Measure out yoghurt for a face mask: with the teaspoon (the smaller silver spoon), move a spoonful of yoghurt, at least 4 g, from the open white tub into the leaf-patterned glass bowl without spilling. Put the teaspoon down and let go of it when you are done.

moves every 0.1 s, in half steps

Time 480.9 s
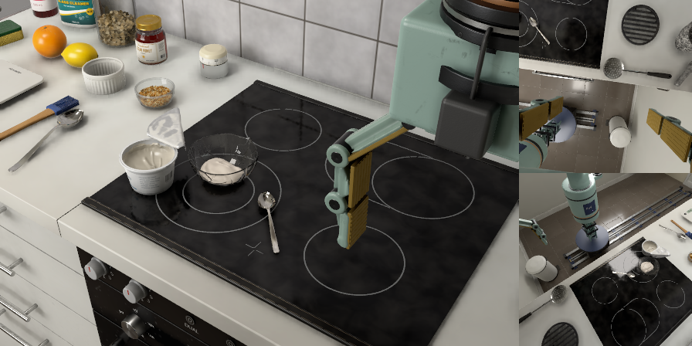C537 R540601347500600500581500442176e435466326

R500500500500500500460
R494502510500500500460
R486506527500500500460
R474512548500498500460
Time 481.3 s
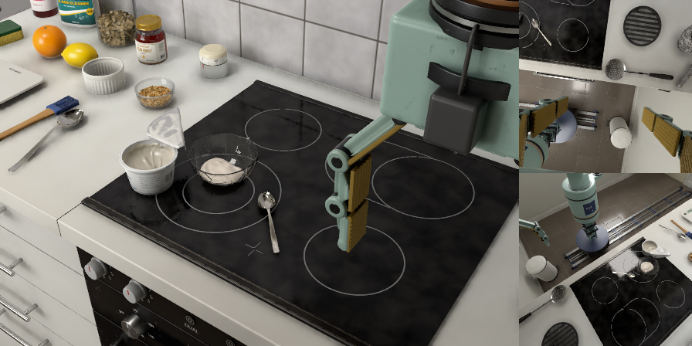C537 R539601349500600500581500442161e435466327

R465516566500498500460
R456518581500496500460
R451520592500496500460
R447522598500496500460
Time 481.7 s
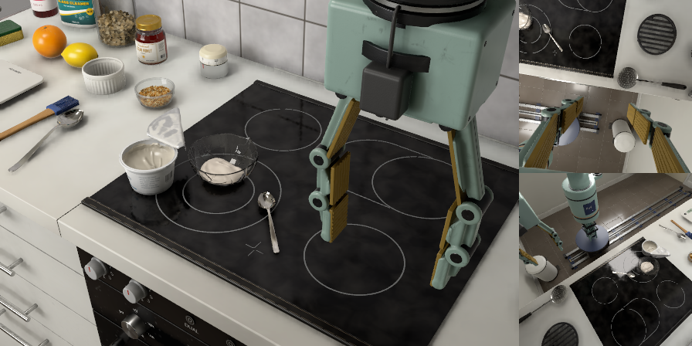C537 R529606367500600499583499444096e431465334

R447522598503496501471
R447522598
R447522598503496501500
R447522598
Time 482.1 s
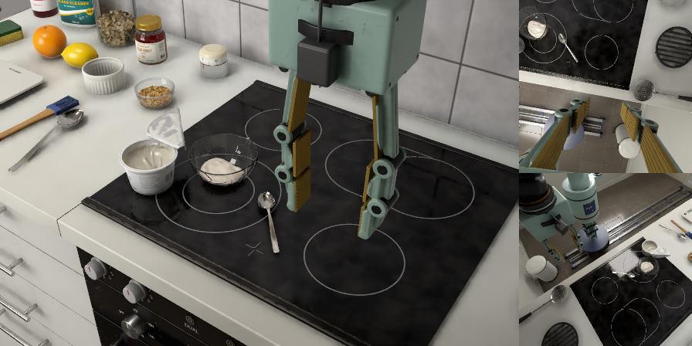C537 R518611388501600499584499446074e427465344

R446522596503496501500
R447524598
R448524600504496503500
R447524598
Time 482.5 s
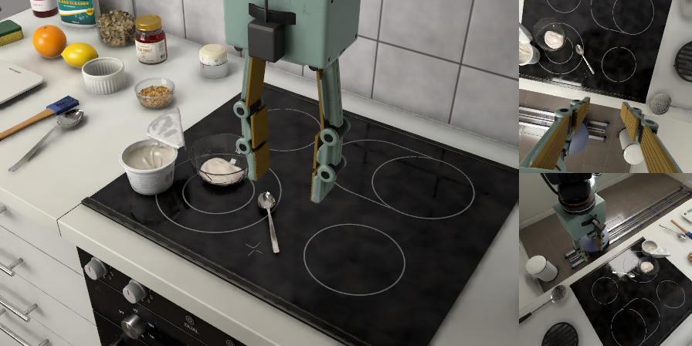C537 R509615406501600499585499448074e424466355

R449522597503496501500
R447522598503496501500
R446522601503496501500
R447524598503496501500
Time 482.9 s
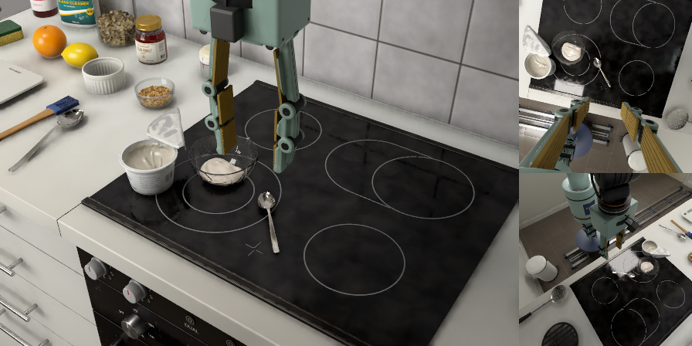C537 R496620429501600498587498450074e421469367

R447524598
R447524598504496503500
R447524598504496503500
R449524597504496500500
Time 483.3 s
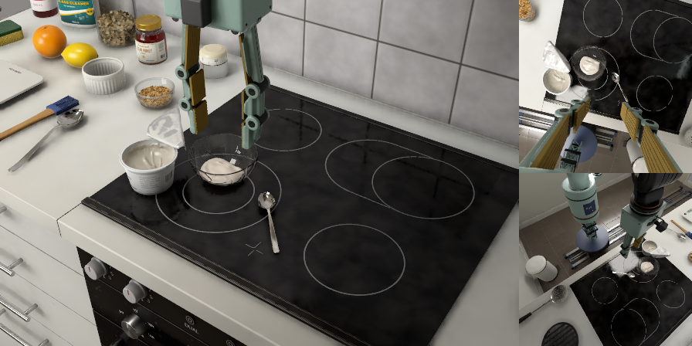C537 R485625449500600498588499453074e418474379

R449522597504496500500
R447522598
R447524598503496501500
R448524600
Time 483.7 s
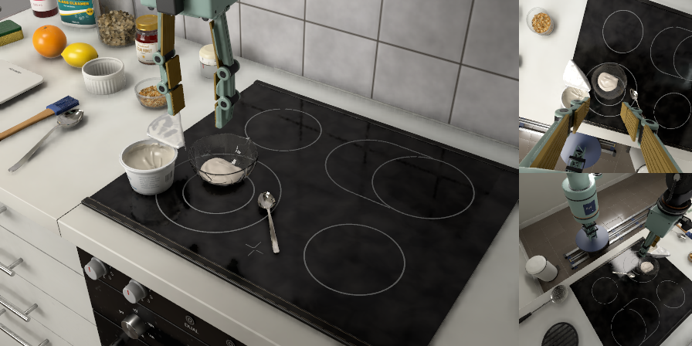C537 R474630470501600498589499455074e414480392

R447524598503496501500
R450528595
R454534589504496500500
R462542574
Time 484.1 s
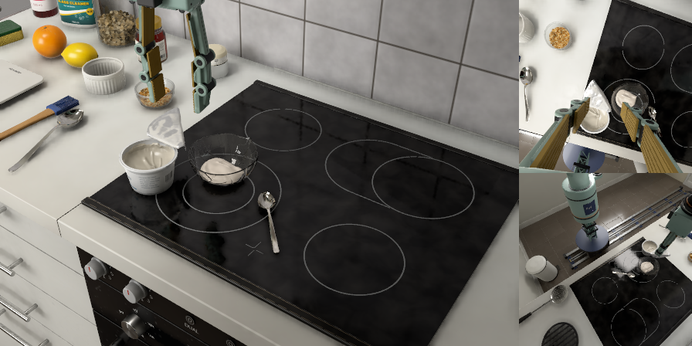C537 R464636489501600498590499457074e410488405

R469546557
R483536535
R494516516
R501502502
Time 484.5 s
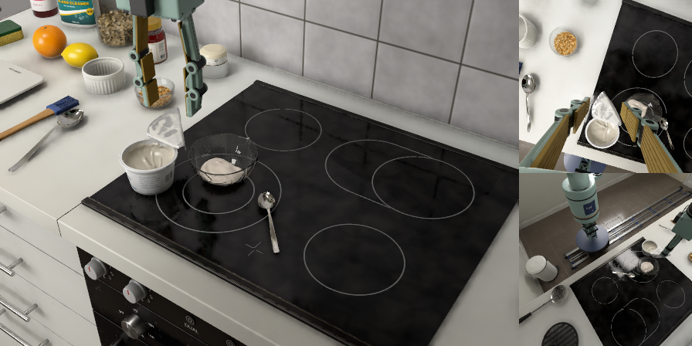C537 R461642496501600499590499457074e409493412

hold
hold
R502500499501500502500
R502504499
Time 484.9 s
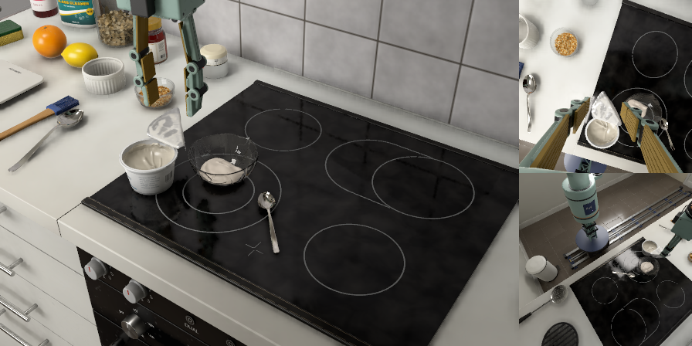C537 R461642495500600500590500457074e410493411

R500520500
R499534498
R499544498
R499544498
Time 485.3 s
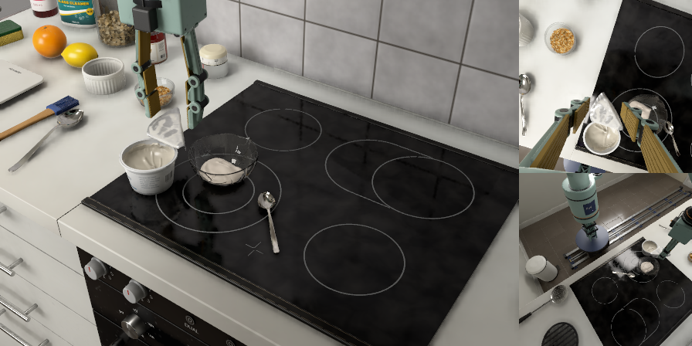C537 R461649495500600500590500457074e411495413

R500540500
R500534500
R500520500
hold
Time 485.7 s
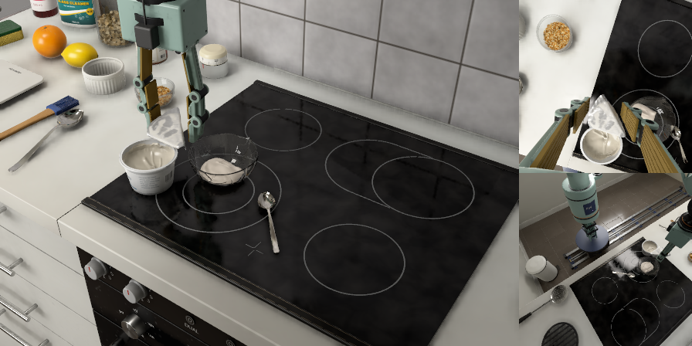C537 R461655495500600500590500457074e412499415

hold
R500498500500500500460
R500500500500500500460
R500500500500500500460
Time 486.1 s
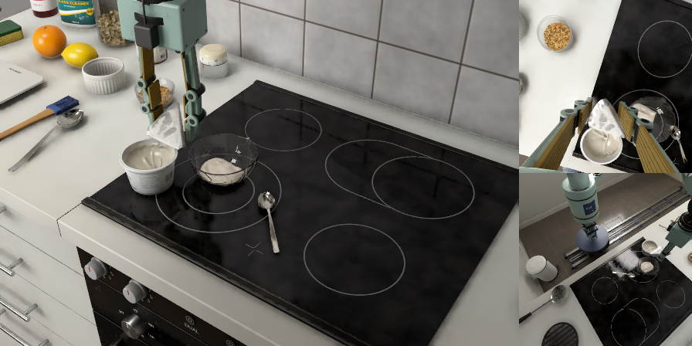C537 R461655495500600500590500457054e412499415

R500500500500500500460
R500500500500500500490
R500498500500500500490
R500500500500500500490
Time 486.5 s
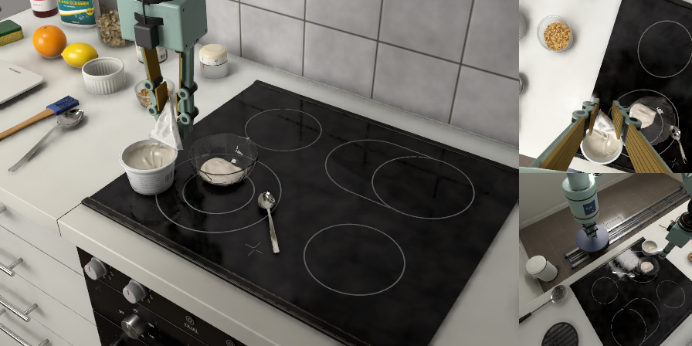C537 R461655495500600500590500457032e412499415

R500500500500500500490
R500500500500500500490
R500500500500500500490
R500500500500500500490
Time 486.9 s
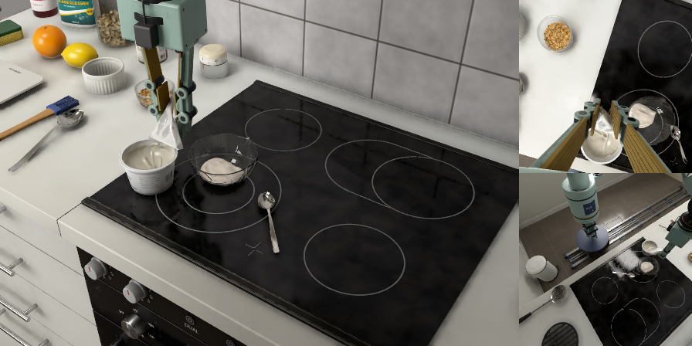C537 R461655495500600500590500457022e412498415

R500500500500500500490
R500500500500500500492
R500500500500500500492
R502500499500500500492
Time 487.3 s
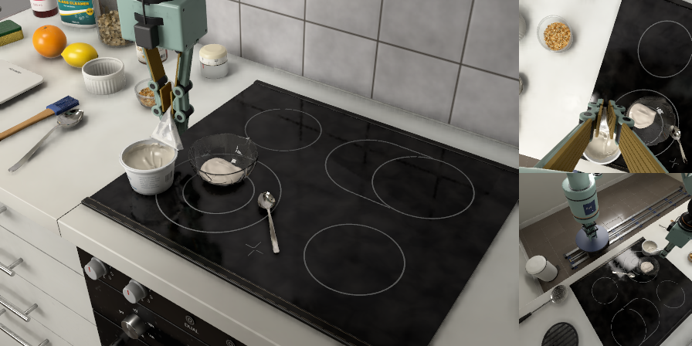C537 R461655495500600500590500457012e412499415

R500500500500500500494
hold
hold
R500500500500500500495
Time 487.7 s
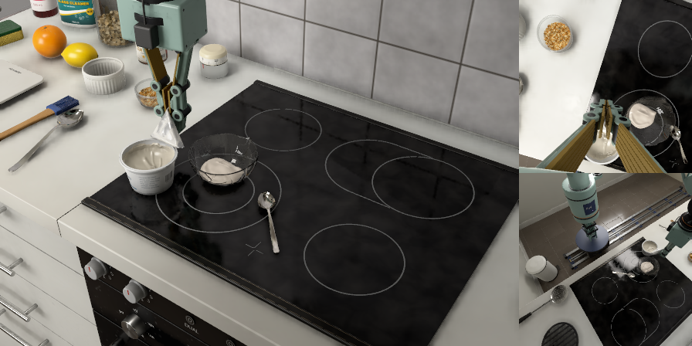C537 R461655495500600500590500457001e412499415

hold
hold
hold
R502494499
R509474496
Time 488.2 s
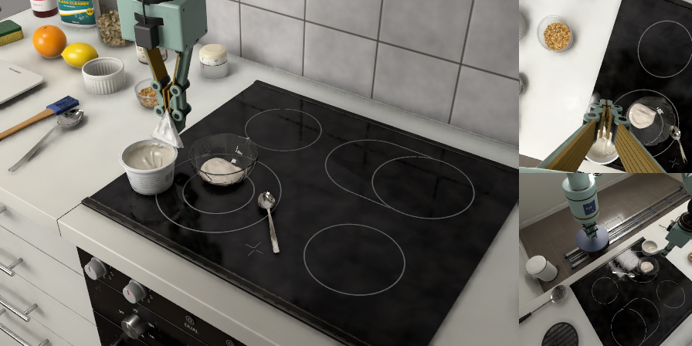C537 R461654495500600500590500457000e412498415

R516454492
R520446491
R516454492
R509472496
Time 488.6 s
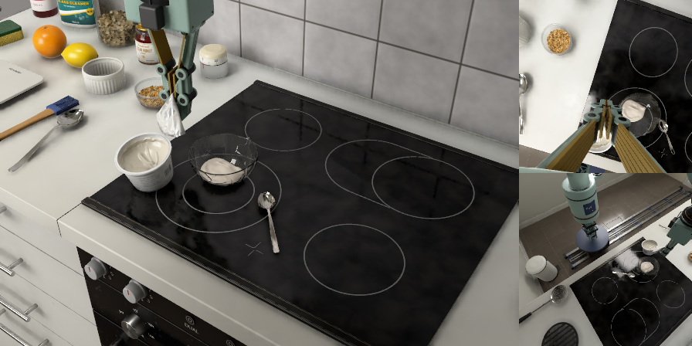C537 R465645493500600500590500457000e412494411

hold
hold
hold
hold
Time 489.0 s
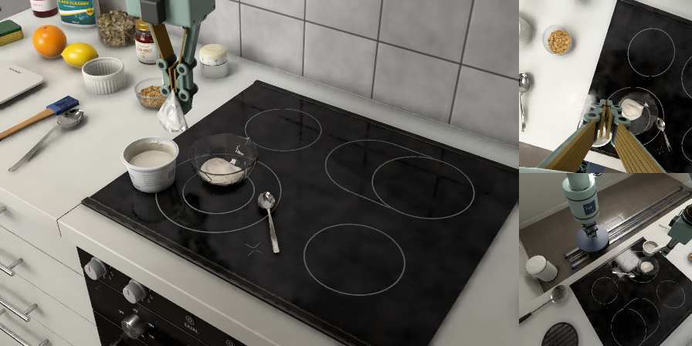C537 R465644493500600500590500457000e412494410

hold
hold
hold
R495508527
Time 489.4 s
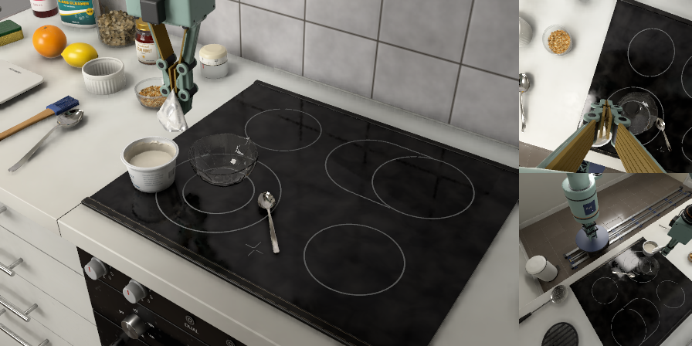C537 R465643493500600500590500457000e412494410

R489518552
R487540557
R490556540
R496568520
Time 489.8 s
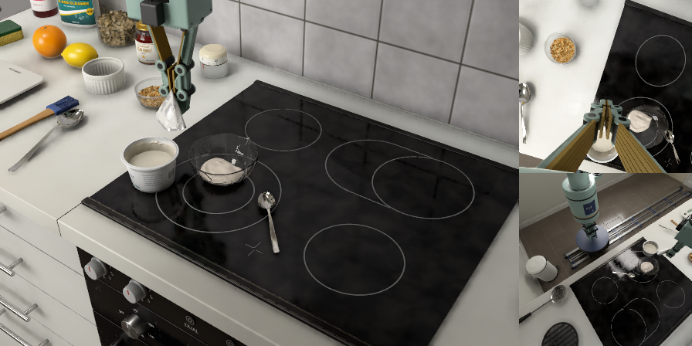C537 R463650503500600499590500457000e412502418

R499574507
R499570498
R502560499504500498525
R500538500
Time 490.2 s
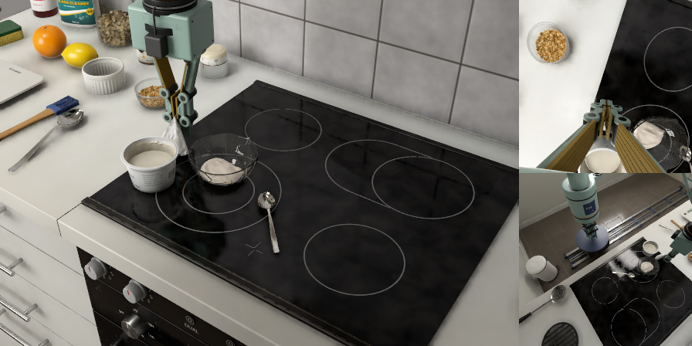C537 R463665504500600499590500457000e415509423

hold
hold
hold
hold
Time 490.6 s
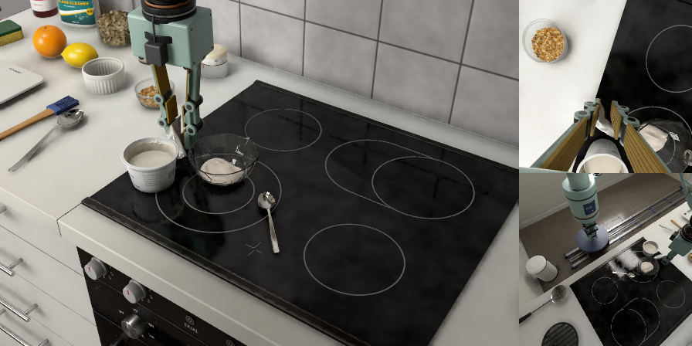C537 R463666504500600500590500457026e415510423

hold
hold
R500468500
R502434499
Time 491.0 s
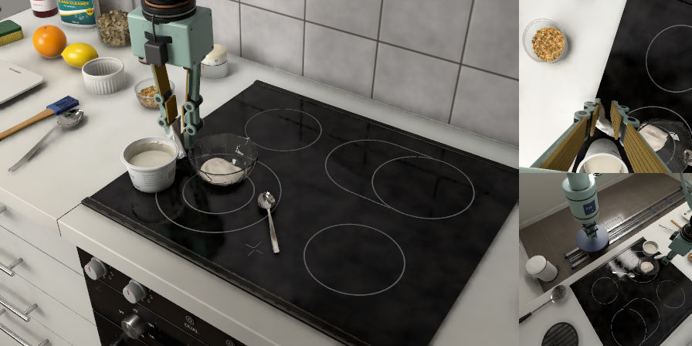C537 R463665504500600500590500457026e415509422

R504406494498506501500
R507410488497514504500
R518432472494532507500
R529452458494548510500
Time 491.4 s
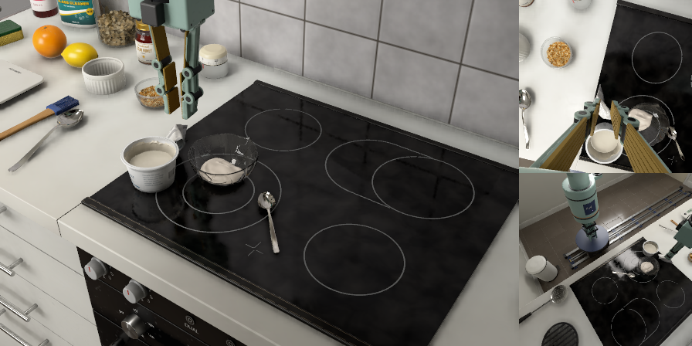C537 R464647501499600499585501447026e413500416

R537480447493560512500
R537494443491564513500
R538500440491566513500
R537502443491566513500
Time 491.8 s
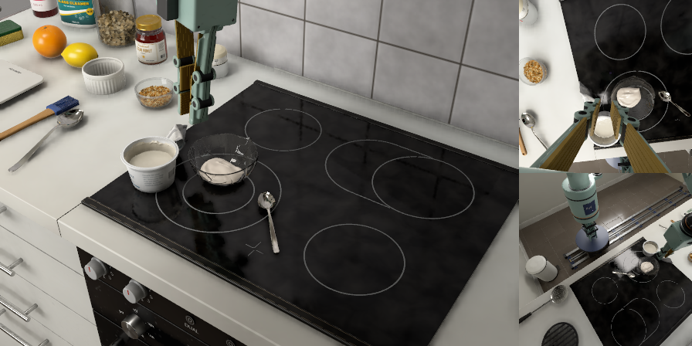C537 R472644489489599497554503416026e421499410

R539500442491566513500
R539500442493566514500
R539502442496566515500
R538500440500566513500
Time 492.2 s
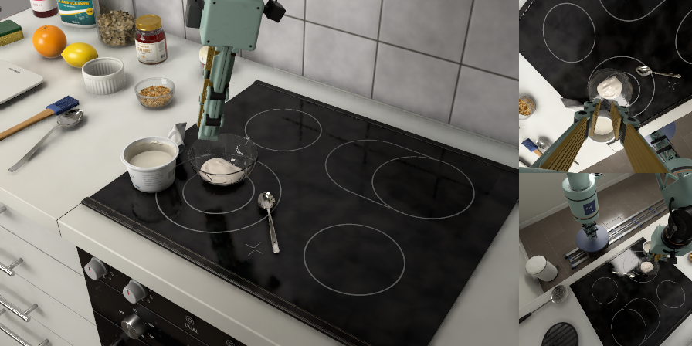C537 R479644477479598501508502400026e431499402

R537498443502566513500
R537498443502566514500
R537500443504566513500
R539502442506566513500
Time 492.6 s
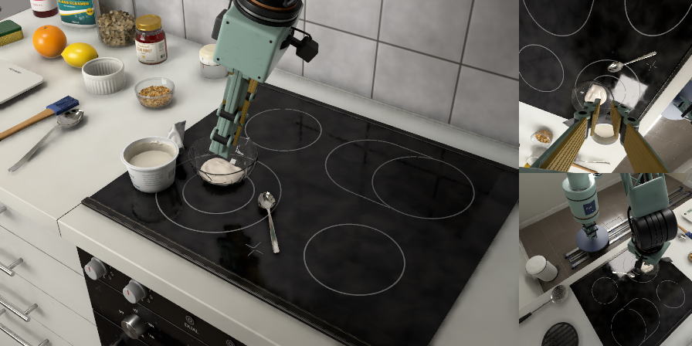C537 R487644466473595514460503408026e438495389

R537502443506566513500
R540508444506564513500
R540520444508564512500
R539530442509566509500
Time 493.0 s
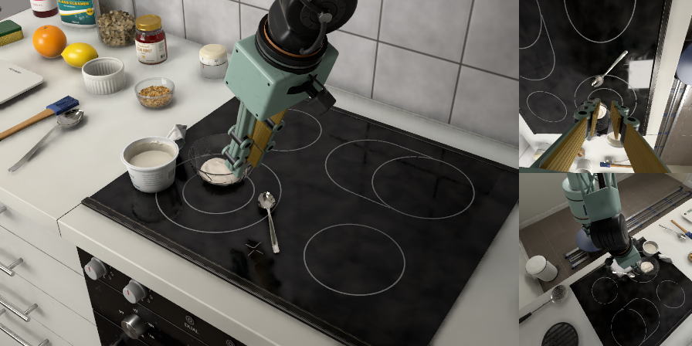C537 R495646454475592532423501437026e444490376

R539546442510566506500
R536558445512564506500
R533558449511556504500
R529550458507546501500
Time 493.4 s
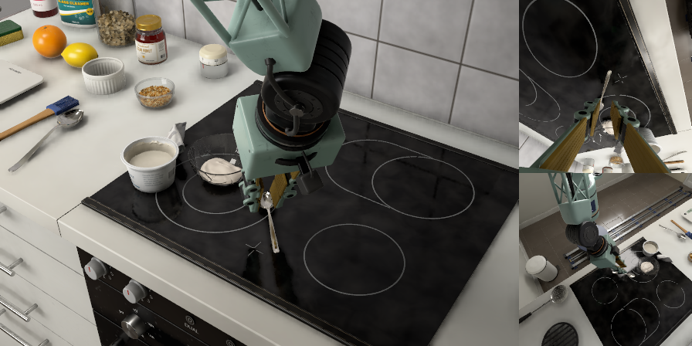C537 R503657442489587548403500477026e449490366

R517530474503528501500
R503512492
hold
hold
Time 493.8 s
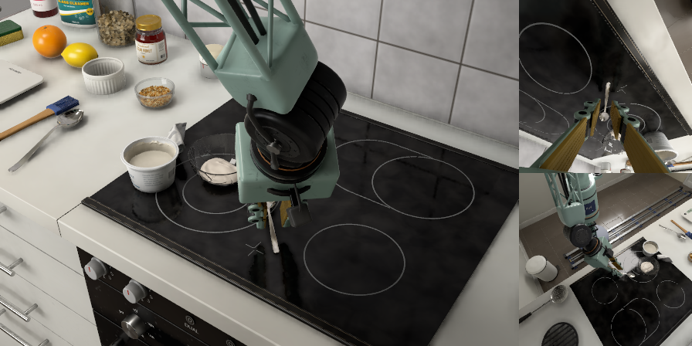C537 R505661439494586550401500490026e451490365

hold
hold
R499512498499498498500
R498524496500496500500
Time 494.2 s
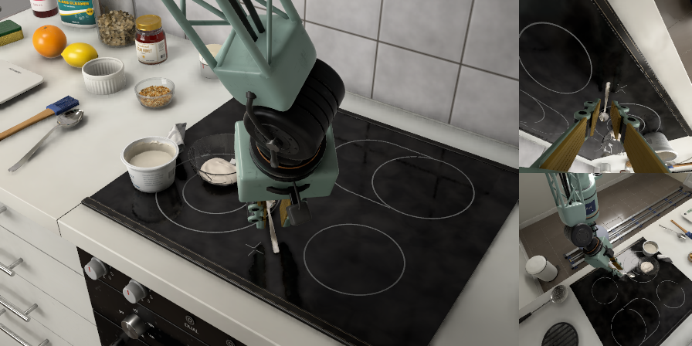C537 R504661439495587550401500489026e451491365

R499532498
R500528500
R498518501
hold
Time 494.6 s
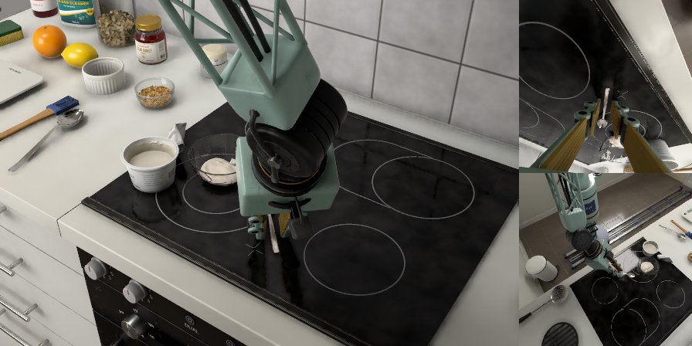C537 R504666439493586550401500487026e454494366

R500506500499500498474
hold
hold
hold
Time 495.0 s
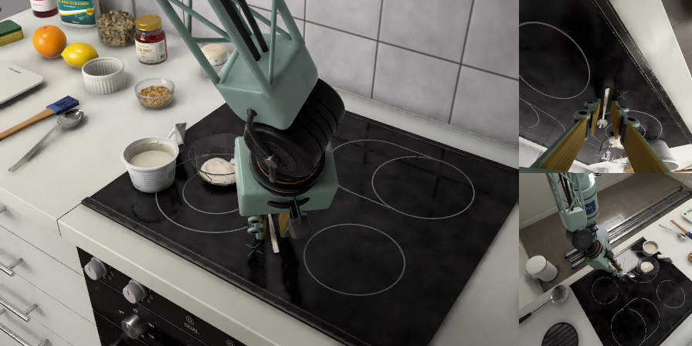C537 R504666439494587550401500488026e454494366

R500506500500500500500
hold
hold
hold
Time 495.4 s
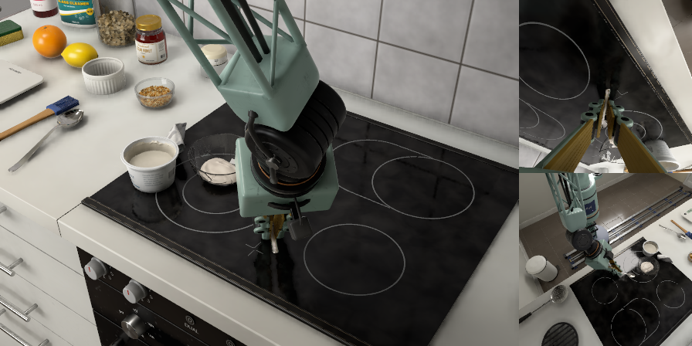C537 R504667439494586550401500488007e454494366

hold
hold
hold
hold
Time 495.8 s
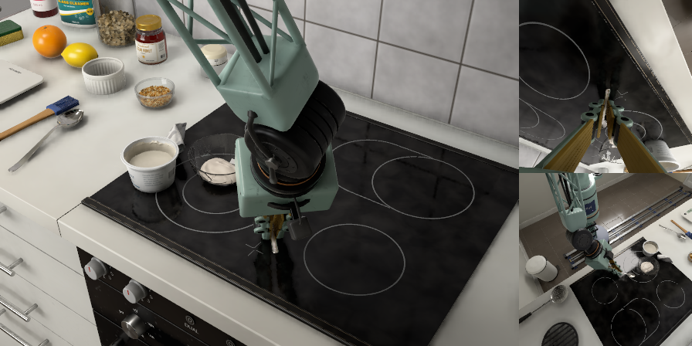C537 R504667439494586550401500488007e454494366

R500484500
R498462501497500499500
R493432503491494500500
R489418510486490498500
